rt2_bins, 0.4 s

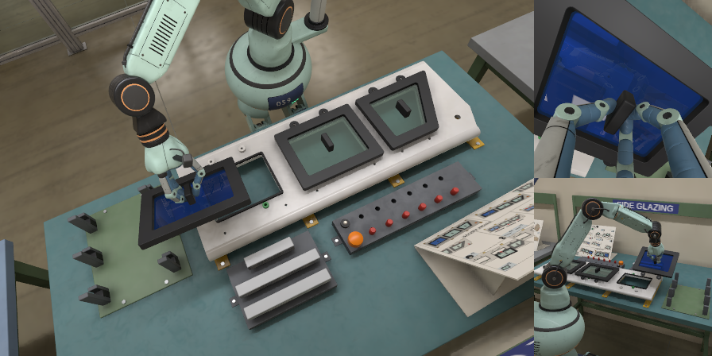R 411 -427 204, 49 -1 -87, -2 -100 0, 8, tips 0 -18 145, 4 8 142, -6 8 142. Base. Camera 809 -328 866, -46 11 -88, 43 90 -11

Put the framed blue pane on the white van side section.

0 107 170 105 129 183 128 205 128 128 128 128 128 128 128 128 128 128 128 128
